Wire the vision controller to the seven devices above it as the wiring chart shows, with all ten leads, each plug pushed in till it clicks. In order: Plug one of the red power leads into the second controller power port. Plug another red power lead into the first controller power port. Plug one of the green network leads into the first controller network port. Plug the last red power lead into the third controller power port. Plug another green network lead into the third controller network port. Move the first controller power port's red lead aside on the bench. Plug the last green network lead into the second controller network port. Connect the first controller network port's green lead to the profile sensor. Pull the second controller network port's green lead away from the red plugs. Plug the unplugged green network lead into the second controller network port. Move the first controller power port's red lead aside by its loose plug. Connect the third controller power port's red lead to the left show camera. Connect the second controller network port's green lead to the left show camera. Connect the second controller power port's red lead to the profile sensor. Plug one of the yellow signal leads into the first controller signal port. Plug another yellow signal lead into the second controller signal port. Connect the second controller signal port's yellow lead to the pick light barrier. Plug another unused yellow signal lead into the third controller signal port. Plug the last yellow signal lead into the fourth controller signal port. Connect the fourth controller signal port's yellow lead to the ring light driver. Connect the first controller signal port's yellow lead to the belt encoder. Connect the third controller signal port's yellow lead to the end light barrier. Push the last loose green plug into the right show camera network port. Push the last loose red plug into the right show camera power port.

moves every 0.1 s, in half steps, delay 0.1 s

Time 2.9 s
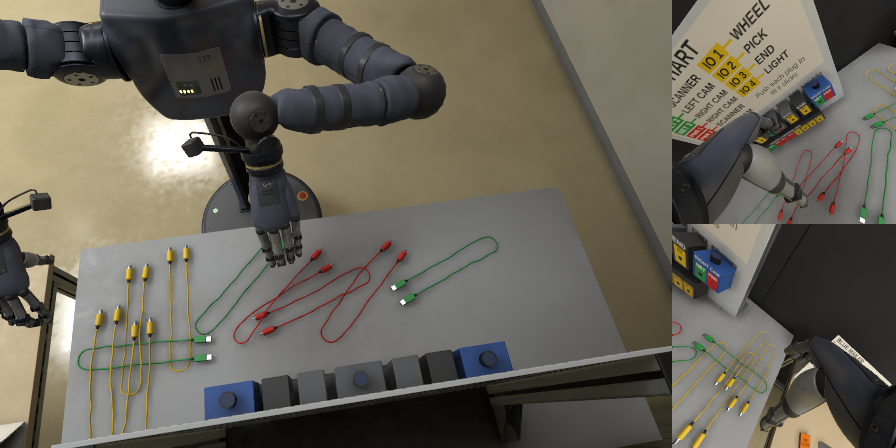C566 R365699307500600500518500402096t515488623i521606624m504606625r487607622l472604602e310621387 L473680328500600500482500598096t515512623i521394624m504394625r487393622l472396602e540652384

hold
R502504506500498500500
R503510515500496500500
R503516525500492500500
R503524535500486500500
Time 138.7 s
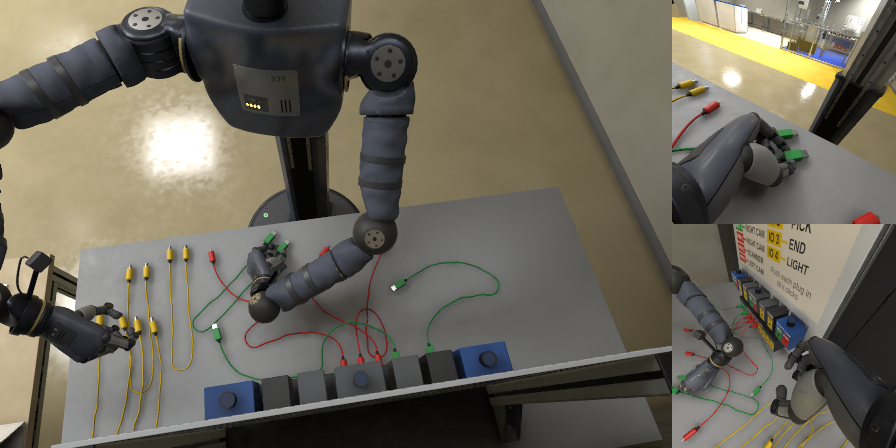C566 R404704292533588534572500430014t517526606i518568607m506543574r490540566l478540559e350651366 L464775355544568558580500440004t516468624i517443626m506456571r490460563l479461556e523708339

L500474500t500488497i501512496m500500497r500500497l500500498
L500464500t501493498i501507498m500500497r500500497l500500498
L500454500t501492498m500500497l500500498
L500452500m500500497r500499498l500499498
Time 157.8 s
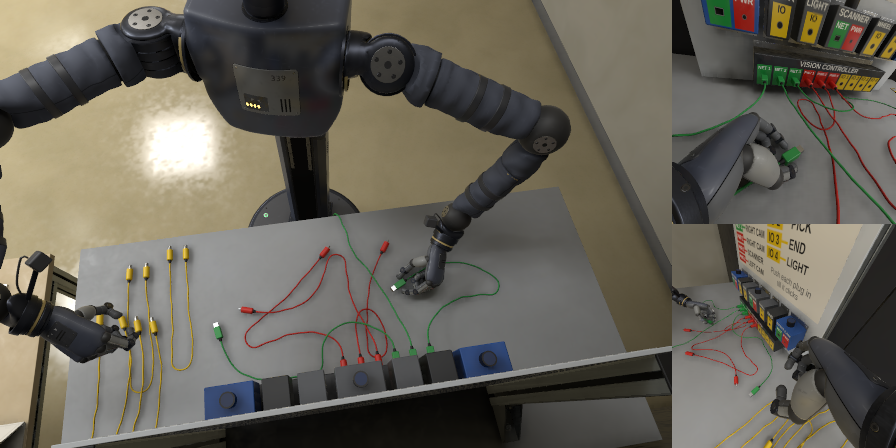C566 R404704292533588534572500430014t517526606i518568607m506543574r490540566l478540559e350651366 L547775331429568483478501597013t517473624i516434625m506456574r491460566l478461559e604672378

Lt500485496i502514496m500500497
Lt500492498i501507498m500500497r500500497l501500497
L500496500t499495499i500505499m500500497r499500497
L500488500m500500497l500500498
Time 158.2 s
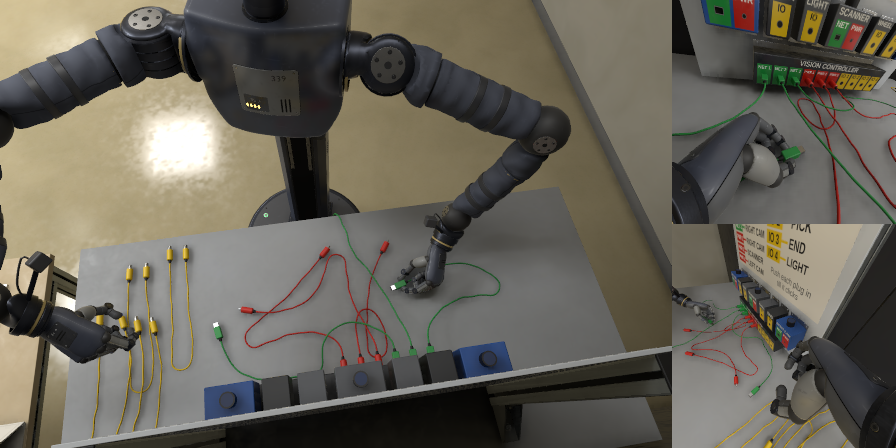C566 R404704292533588534572500430014t517526606i518568607m506543574r490540566l478540559e350651366 L547775331429568483478500597004t517466623i517439624m506456570r491460562l479460556e604672378

L500476500t500498500i500502500m500500497r500500497l500500498
L500468500t501497500i500503500m500500497l500500498
L500458500m500500497r500499497l500499498
L498450501t501496499i500505499m500500497
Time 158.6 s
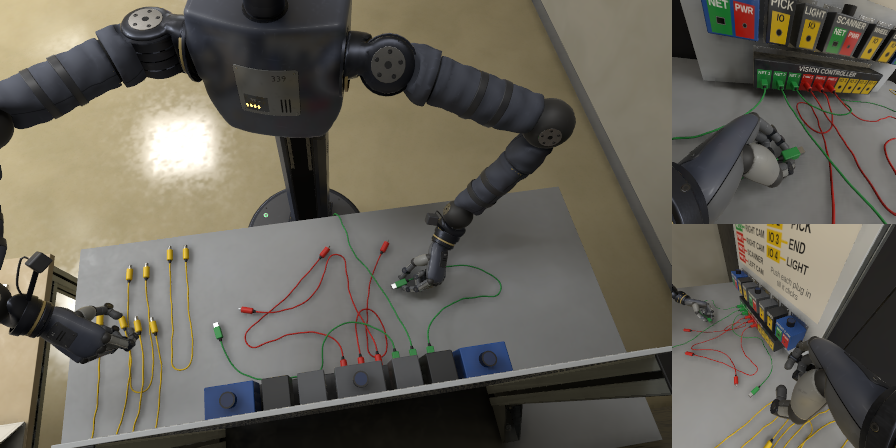C566 R404704292533588534572500430014t517526606i518568607m506543574r490540566l478540559e350651366 L548770331429568483477500597005t516467623i516438624m506456567r490460559l479460553e605668380

L500462500t501495499i500506499m500499498
L500484500r500499499l500499499
L500498500
Lt501494499i501506498r500498499
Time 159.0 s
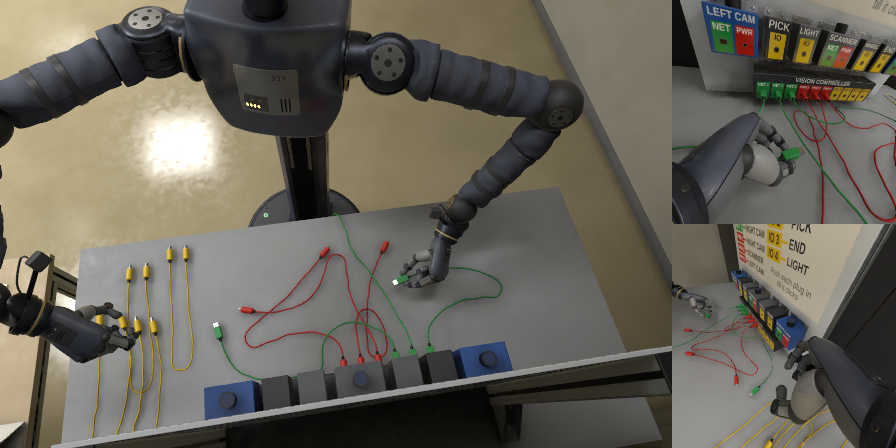C566 R404704292533588534572500430014t517526606i518568607m506543574r490540566l478540559e350651366 L547763331429568483478500597005t516467624i515439625m507455564r490459557l478459552e607663385

Li501507498
hold
L498496497501500502500
L494488482505496506500
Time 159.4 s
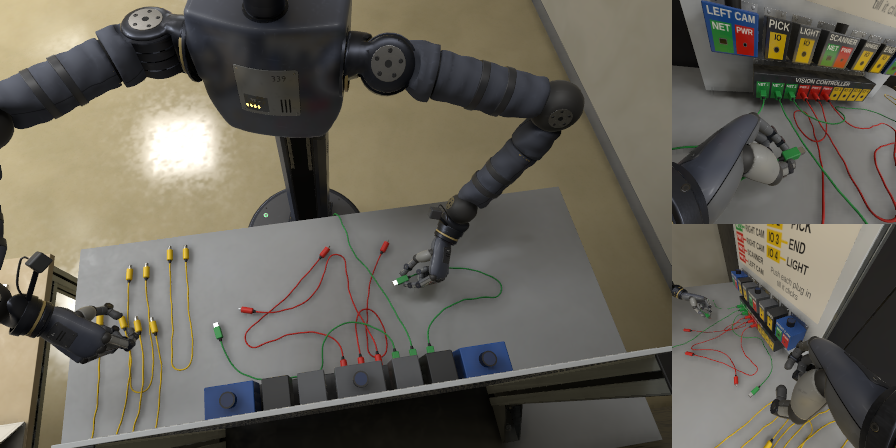C566 R404704292533588534572500430014t517526606i518568607m506543574r490540566l478540559e350651366 L547763331429568483478500597005t516467624i516439625m507455564r490457556l478459551e607663385

L490482470508492511500
L489482468516486518500
L489484468519482523500
L489484471519480526500
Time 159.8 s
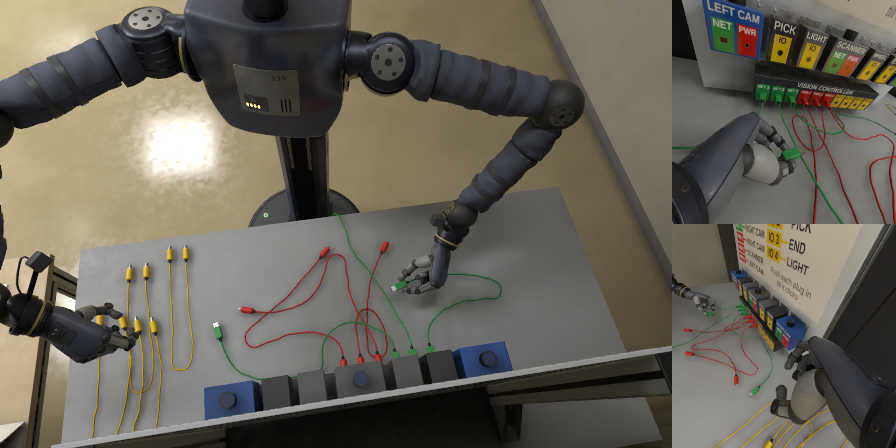C566 R404704292533588534572500430014t517526606i518568607m506543574r490540566l478540559e350651366 L545759325423561483470489595004t516467624i516439625m507455564r490457556l478459551e607663385

L487486472519478526500
L486486473518476524500
L484484472518476521500
L483486473519474519500
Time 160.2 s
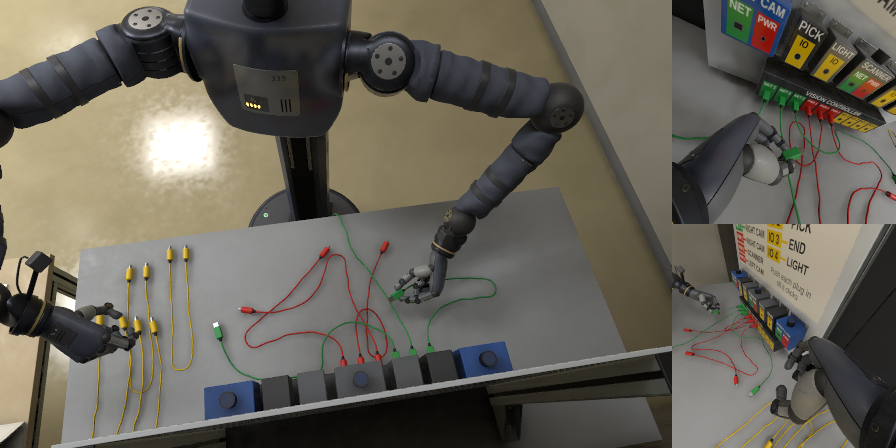C566 R404704292533588534572500430014t517526606i518568607m506543574r490540566l478540559e350651366 L542756319416550478460471587004t516467624i516439625m507455564r490457556l478459551e607663384

L482486471519472519500
L480486473519472516500
L480486473519472513500
L480486473520470510500
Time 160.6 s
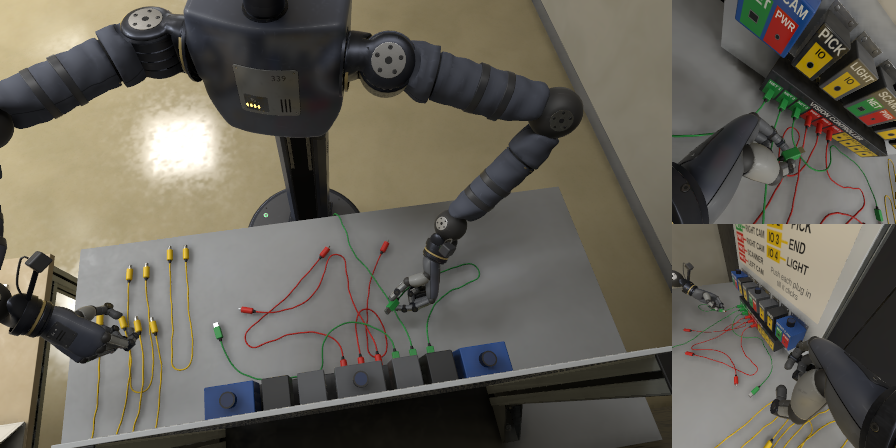C566 R404704292533588534572500430014t517526606i518568607m506543574r490540566l478540559e350651366 L538752312416542466448451570004t516467624i516439625m507455564r490457556l478459551e606664380

L477486472520468507500
L477486472522468506500
L476484471522468503500
L473484470522468499500
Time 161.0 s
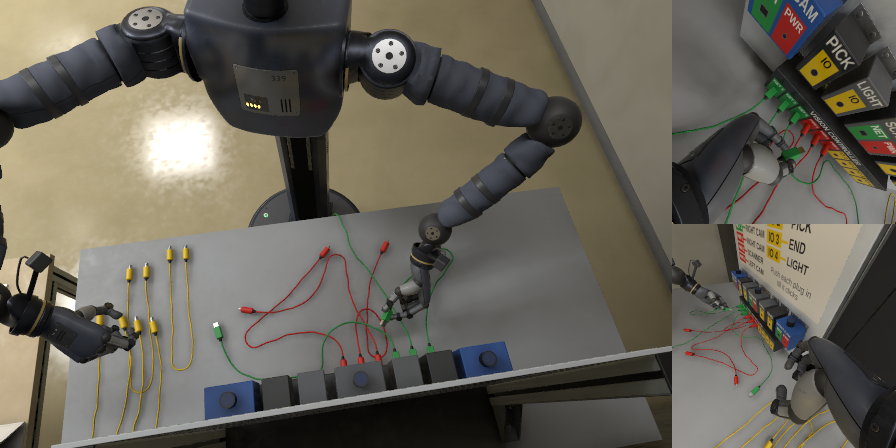C566 R404704292533588534572500430014t517526606i518568607m506543574r490540566l478540559e350651366 L534749306422543455438440551004t516466624i516439625m507455564r490457556l478459551e605664376

L472484468519468496500
L471482467519466491500t501493498i501508498e465500429
L467480465516468488500t501491497i501509497m500500499e457498420
L463478463511470482500t501490497i502511496
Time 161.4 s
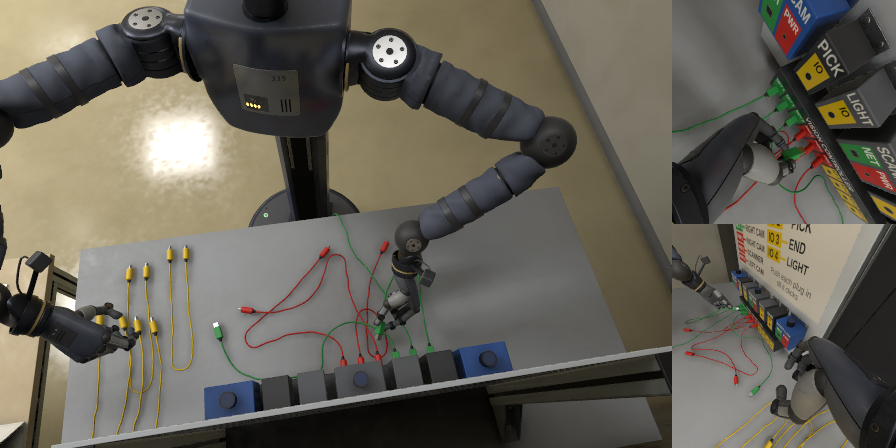C566 R404704292533588534572500430014t517526606i518568607m506543574r490540566l478540559e350651366 L528746298436553444427437524004t516466624i516439625m507455564r490457556l478459551e599665363

L463478463507472475500t501488497i502513496
L463476463502476472500t501487496i502514495
L464472467496482468500t502485495i503515495
L467472475493488463500t502485495i503516494
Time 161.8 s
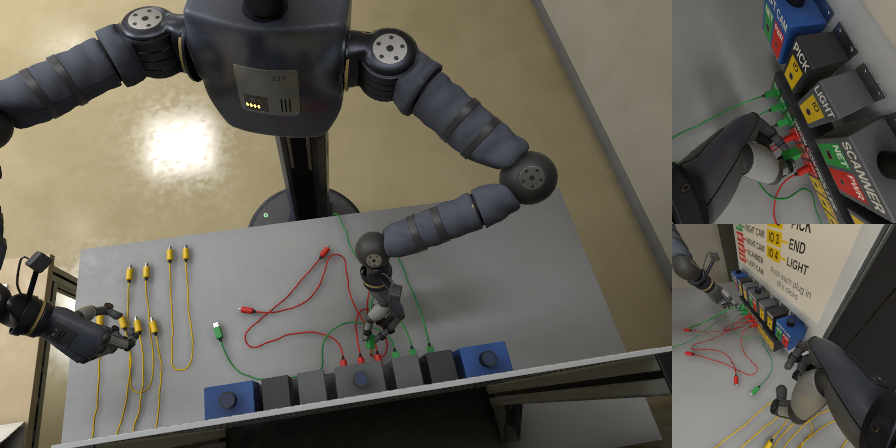C566 R404704292533588534572500430014t517526606i518568607m506543574r490540566l478540559e350651366 L520741289462566435412452504003t516466624i516440625m507455563r490457556l478459551e581666341

L470472482490492463500r499500499
L475472496488496464500
L480472510490498463500e427482454
L488476524491500464500e427466457
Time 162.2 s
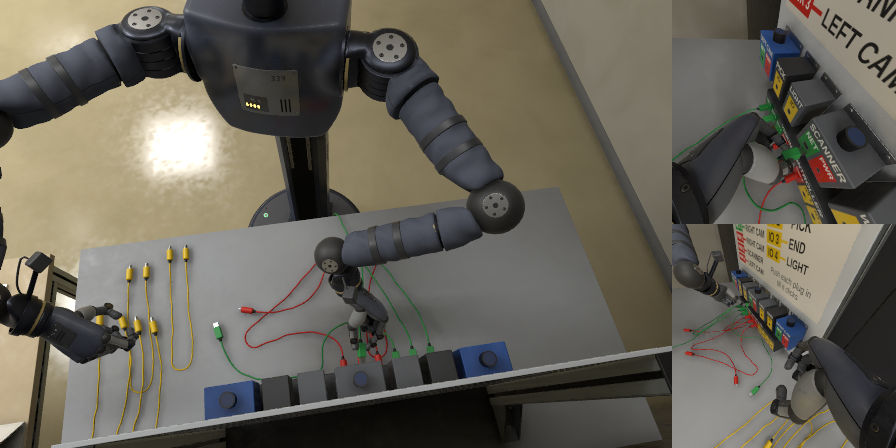C566 R404704292533588534572500430014t517526606i518568607m506543574r490540566l478540559e350651366 L515735287484569429402479502003t516466624i516440625m507455563r490457556l478459551e565664330

L496482525492500466500e432466465
L502498516494500475500t502487496i501514495
L506510501495500484500i502514495
L509520489t502492498i501509497l500499499
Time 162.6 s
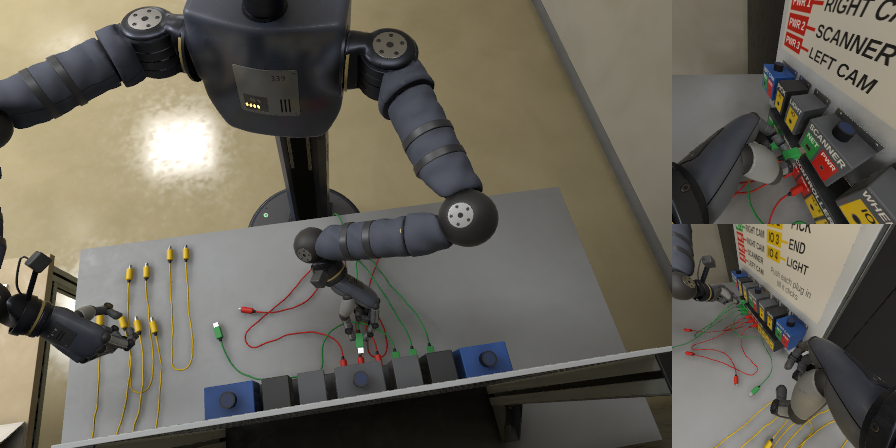C566 R404704292533588534572500430014t517526606i518568607m506543574r490540566l478540559e350651366 L515732290499567426400501503003t516466624i516440625m507455563r489457556l478459551e555661325

L507520482t502495498i501507498
L503512488
Li501506498r500500501l501501501
Lt500493498
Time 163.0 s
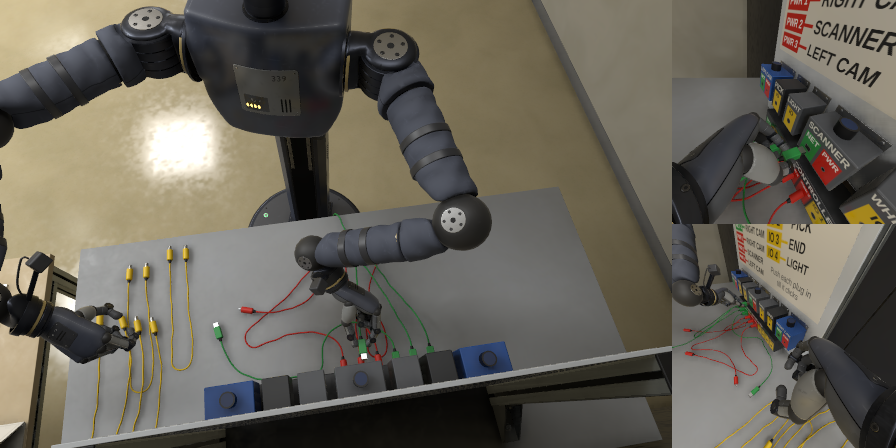C566 R404704292533588534572500430014t517526606i518568607m506543574r490540566l478540559e350651366 L516735287500566425400503503005t517467624i516440625m507455563r489457556l478458550e554662325

hold
L501498502502498499500
L503498498509498496500
L502498493512498496500
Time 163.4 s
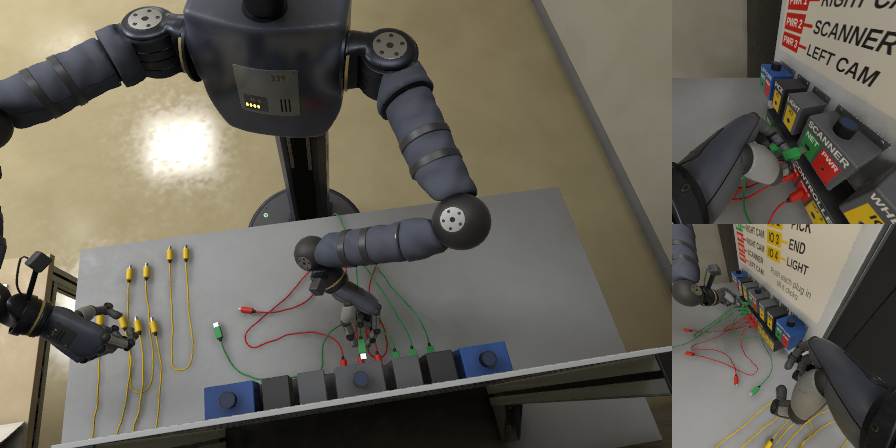C566 R404704292533588534572500430014t517526606i518568607m506543574r490540566l478540559e350651366 L516735288501568426400504502004t516467624i516440625m507455563r490457557l478459552e554662324

L501498492508498497500
L501498492
L501498492
L503500490
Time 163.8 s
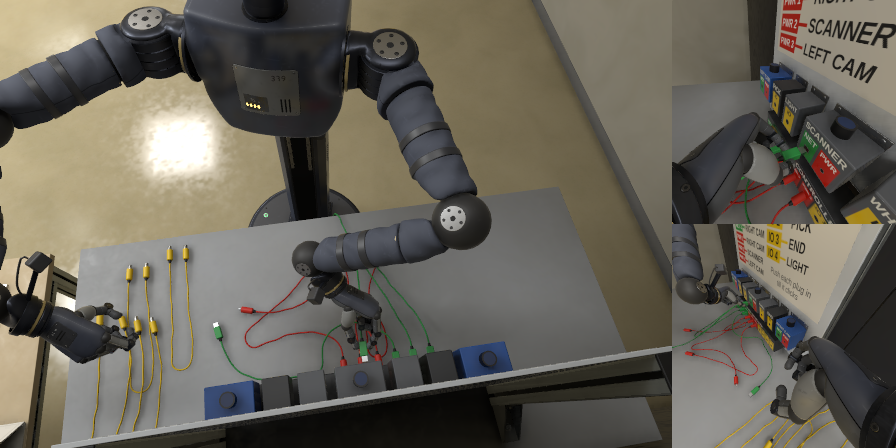C566 R404704292533588534572500430014t517526606i518568607m506543574r490540566l478540559e350651366 L517735286503571430400506501004t516467624i516440625m507455563r490457557l478459552e554661324

L503500490
L501500492
hold
Lt502492499i501508498
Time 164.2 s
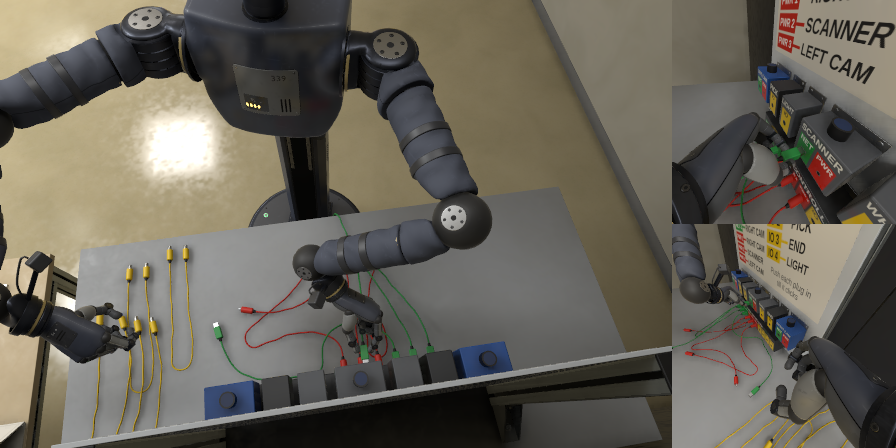C566 R404704292533588534572500430014t517526606i518568607m506543574r490540566l478540559e350651366 L517735284503571430400506501004t516467624i516440625m507455563r490457557l478459552e554661324

Lt502491498i501510497
Lt503489497i502512496r500500499
Lt502487496i502514495
L500500493496500501500t503478491i504523490m500500501
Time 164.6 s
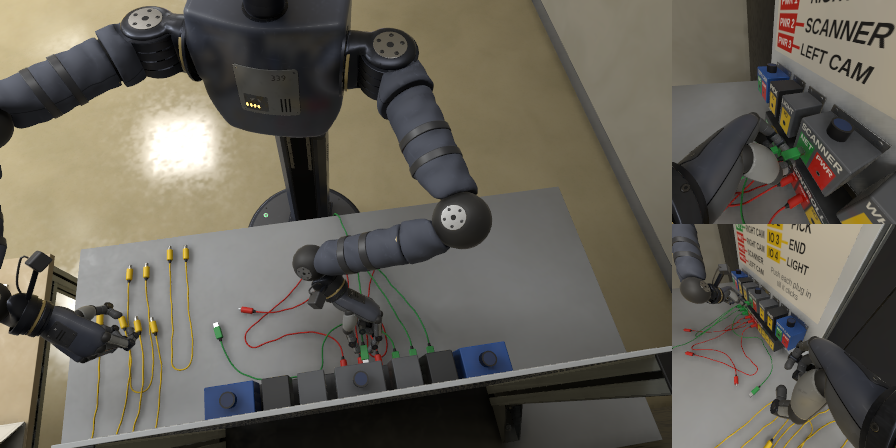C566 R404704292533588534572500430014t517526606i518568607m506543574r490540566l478540559e350651366 L517735284503571430400506501004t516466624i516440625m507455563r490457556l478459551e554661324

L499500488490500500500t505468485i507532484
L497500482487502499500t505468484i505533482
L495500476486502501500m500500499
L497504475487502499500
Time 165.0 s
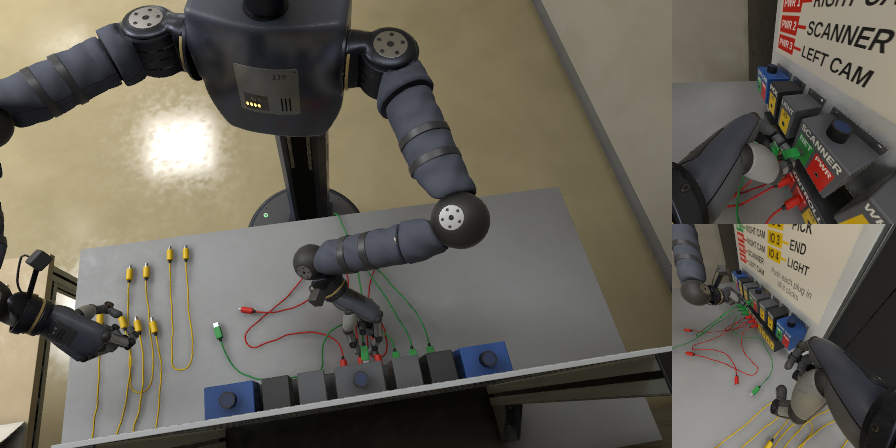C566 R404703292533588534572500430014t517526606i518568607m506543574r490540566l478540559e350651366 L517734283503567426400506501002t516465624i516440625m507455564r490457556l478459551e553662324

L497502472488502501500i507532483
L498500470491500501500
L498500467t504468484l500499499
L496500468496502501500
